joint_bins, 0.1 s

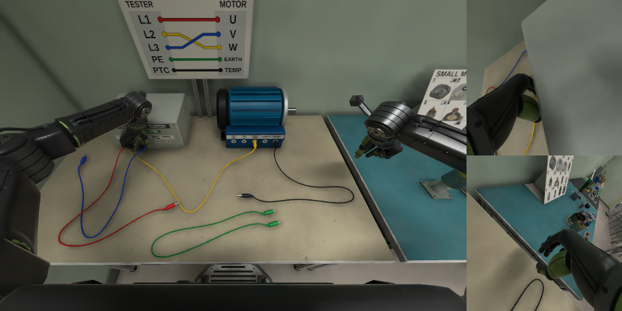R joints 75 72 -80 111 48 -97 111, 456 -438 142, 7 2 -100, 30 -95 0, 21, tips 15 29 124, 24 65 125, 7 65 125, -10 40 66, -22 39 60. L joints 78 42 -91 70 62 -94 130, 559 371 58, 7 -17 -98, 16 -97 18, 7, tips 14 -35 124, 24 -57 125, 7 -57 125, -10 -43 56, -22 -42 51. Torso joints 473. Base. Head 0 52. Camera 98 0 585, 62 0 -79, 0 -100 0

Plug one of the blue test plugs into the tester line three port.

128 128 128 128 128 128 128 56 128 128 128 128 128 128 128 128 128 128 128 128 128 128 128 128 127 128 126 128 128 127 0 128 128 128 128 128 128 128 128 128 128 128 128 128 128 128 128 128 128 128 128 128
